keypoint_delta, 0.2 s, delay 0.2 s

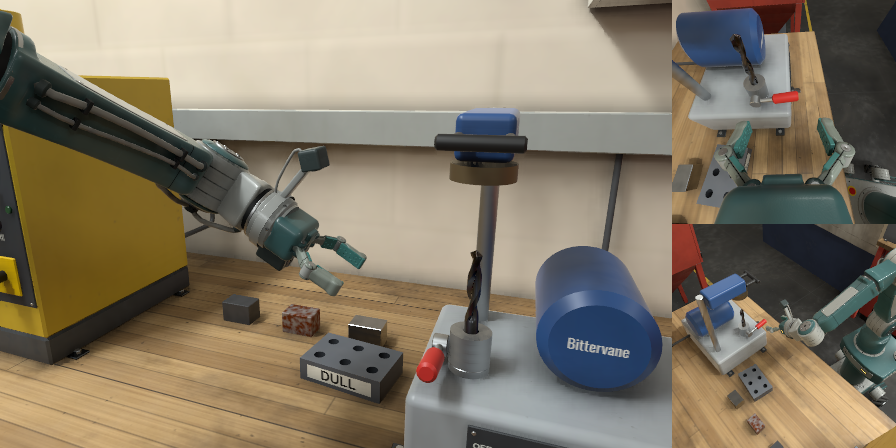R 16 198 489, 81 50 -31, -35 0 -94, 70. Camera 1315, 0 27 96, 100 1 0

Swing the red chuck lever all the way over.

R499497500500502500500502500
